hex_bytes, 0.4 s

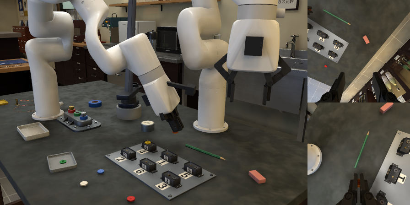R 63 307 835, 44 90 -4, -39 15 -91, 5. L 202 158 611, -4 100 -6, 95 2 -31, 59. Camera 390, 0 28 96, 100 1 0

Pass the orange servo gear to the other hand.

746C6F683A018E1AD0FFF7093D79B08A6672A3EAF3
